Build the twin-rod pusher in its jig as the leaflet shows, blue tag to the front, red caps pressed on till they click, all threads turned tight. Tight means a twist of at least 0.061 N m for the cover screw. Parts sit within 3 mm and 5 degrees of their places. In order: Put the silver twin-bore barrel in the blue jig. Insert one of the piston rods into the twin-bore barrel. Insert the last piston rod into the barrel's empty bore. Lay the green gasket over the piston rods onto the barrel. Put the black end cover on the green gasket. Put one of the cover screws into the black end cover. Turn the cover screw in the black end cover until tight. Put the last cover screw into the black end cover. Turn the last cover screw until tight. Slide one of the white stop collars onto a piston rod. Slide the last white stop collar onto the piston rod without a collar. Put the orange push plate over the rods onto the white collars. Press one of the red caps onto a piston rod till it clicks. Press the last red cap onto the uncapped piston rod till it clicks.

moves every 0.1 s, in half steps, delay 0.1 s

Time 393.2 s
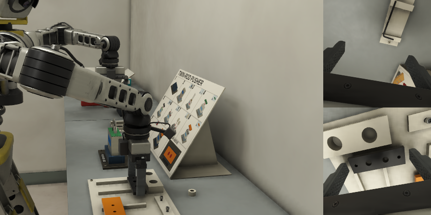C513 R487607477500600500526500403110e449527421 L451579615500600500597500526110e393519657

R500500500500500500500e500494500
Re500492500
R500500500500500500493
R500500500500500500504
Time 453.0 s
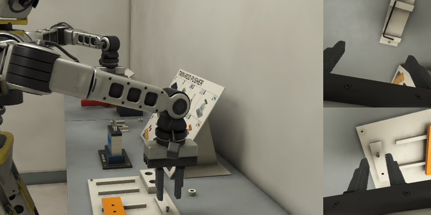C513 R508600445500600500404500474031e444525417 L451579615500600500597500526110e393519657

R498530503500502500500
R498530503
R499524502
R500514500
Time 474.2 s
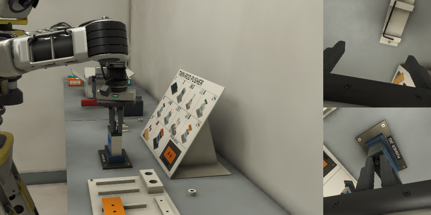C513 R468586525500600500400500493012e472513455 L451579615500600500597500526110e393519657

R500500500500390500500
R500500500500388500500
R500500500500396500500e500500500
R500500500500436500500
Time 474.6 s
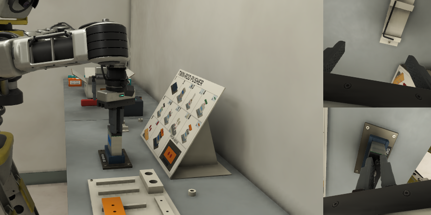C513 R468586525500600500437500422012e472515455 L451579615500600500597500526110e393519657

R500500500500476500500
R500500500
hold
R500500500500508500488
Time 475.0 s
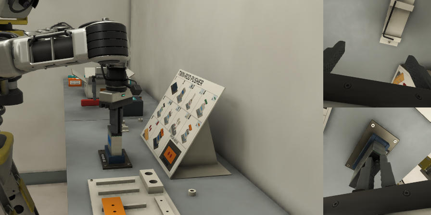C513 R468586525500600500453500412012e472514455 L451579615500600500597500526110e393519657

R500500500500546500500
R500500500500588500500
R500500500500606500500
R500500500500610500500e499490504
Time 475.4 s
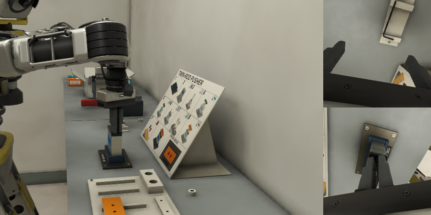C513 R468586525500600500421500439007e472514455 L451579615500600500597500526110e393519657

R500500500500610500500
R500500500500610500500
R500500500500612500500
R500500500500596500510
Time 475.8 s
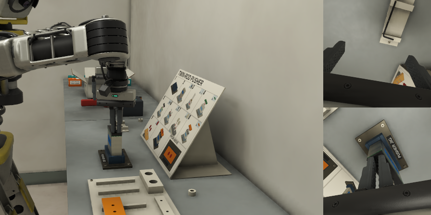C513 R468586525500600500401500516007e472513455 L451579615500600500597500526110e393519657

R500500500500520500506e499494502
R500500500500438500500
R500498500500398500500
R500500500500390500500
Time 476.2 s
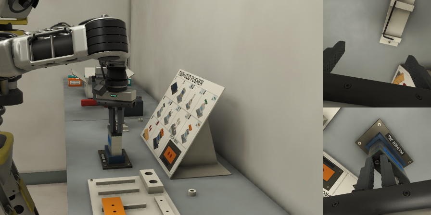C513 R468586525500600500401500513013e471512456 L451579615500600500597500526110e393519657

R500500500500388500500e500500500
R500500500500388500500
R500500500500390500500
R500502500500404500487
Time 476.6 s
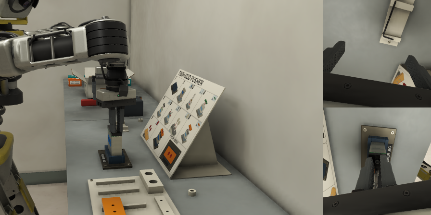C513 R468586525500600500423500436013e472513455 L451579615500600500597500526110e393519657

R500500500500480500500
R500500500500562500500e499492502
R500500500500602500500
R500500500500610500500
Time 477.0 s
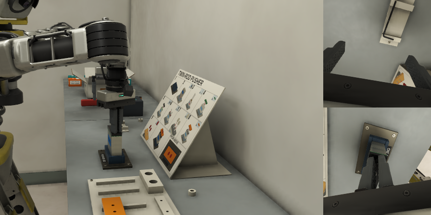C513 R468586525500600500421500439007e472514455 L451579615500600500597500526110e393519657

R500500500500612500500
R500500500500612500500e500494500
R500500500500610500500
R500500500500596500510
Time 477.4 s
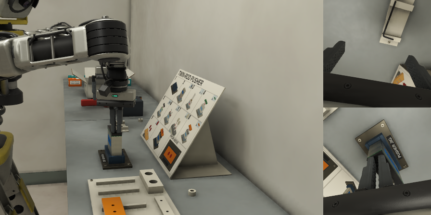C513 R468586525500600500401500516007e472513455 L451579615500600500597500526110e393519657

R500500500500520500506e499494502
R500500500500438500500
R500498500500398500500
R500500500500390500500
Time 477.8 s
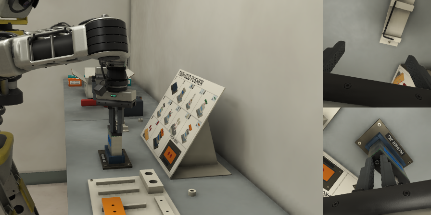C513 R468586525500600500401500513013e471512456 L451579615500600500597500526110e393519657

R500500500500388500500e500502500
R500500500500388500500
R500500500500390500500
R500500500500404500487
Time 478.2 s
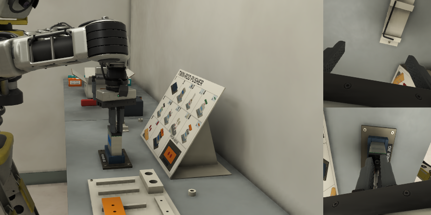C513 R468586525500600500423500436013e472514455 L451579615500600500597500526110e393519657

R500500500500480500500
R500500500500562500500e499490502
R500500500500602500500
R500500500500610500500
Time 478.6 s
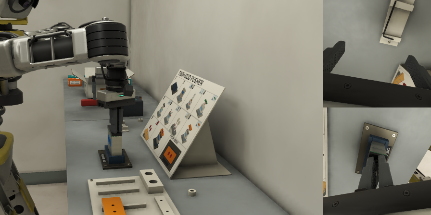C513 R468586525500600500421500439007e472514455 L451579615500600500597500526110e393519657

R500500500500612500500
R500500500500612500500
R500500500500610500500e499490502
R500500500500596500510
